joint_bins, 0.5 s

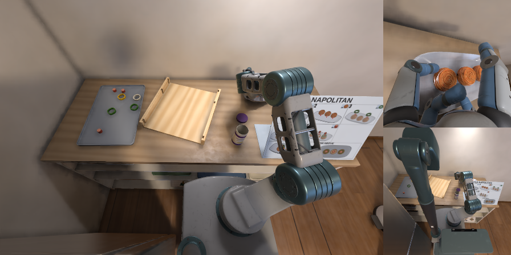R joints 68 -82 50 87 37 13 129, 685 -218 30, 50 -48 -72, -69 -72 0, 55, tips 0 -38 157, 100 0 155, 0 36 160, 24 0 99. Torso joints 522. Base. Head 0 58. Camera 9 163 700, 54 0 -84, 0 -100 0

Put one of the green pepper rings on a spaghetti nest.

128 110 103 146 123 134 116 87 128 128 128 128 128 128 128 128 128 128 128 128 128 128 128 128 128 128
